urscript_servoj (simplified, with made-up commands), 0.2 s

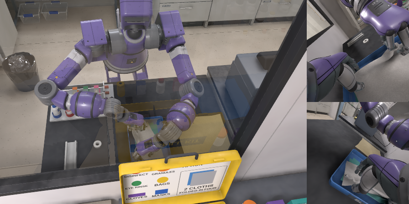R joints 100 54 -84 123 83 -51 -19, 403 -68 47, 0 0 -100, 12 99 0, 34, tips 15 22 124, 23 71 126, 6 72 125, -10 40 66. L joints 95 9 -58 64 83 -77 -54, 560 -66 46, 0 0 -100, 12 99 0, 34, tips 15 -22 124, 21 -71 125, 4 -71 125, -13 -72 121. Torso joints 340. Base. Camera 1152 -252 1169, -61 22 -76, 28 96 5
right: servoj([1.7501, 0.9488, -1.4733, 2.1423, 1.4566, -0.8894, -0.3303])
right: rq_move(164)
right: set_thumb([0.015, 0.022, 0.124])
right: set_index([0.023, 0.071, 0.126])
right: set_middle([0.006, 0.072, 0.125])
right: set_ring([-0.010, 0.040, 0.066])
left: servoj([1.6506, 0.1639, -1.0176, 1.1251, 1.4464, -1.3356, -0.9427])
left: rq_move(165)
left: set_thumb([0.015, -0.022, 0.124])
left: set_index([0.021, -0.071, 0.125])
left: set_middle([0.004, -0.071, 0.125])
left: set_ring([-0.013, -0.072, 0.121])
set_torso([0.340])
set_base([0.000, 0.000, 0.0000])

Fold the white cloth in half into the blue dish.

right: servoj([1.7626, 0.9731, -1.4604, 2.1577, 1.4845, -0.9028, -0.3427])
right: rq_move(163)
right: set_index([0.023, 0.072, 0.125])
left: servoj([1.6651, 0.1500, -1.0161, 1.1282, 1.4441, -1.3439, -0.9211])
left: rq_move(163)
left: set_thumb([0.016, -0.021, 0.125])
left: set_ring([-0.013, -0.071, 0.121])
set_base([0.000, 0.000, -0.0001])
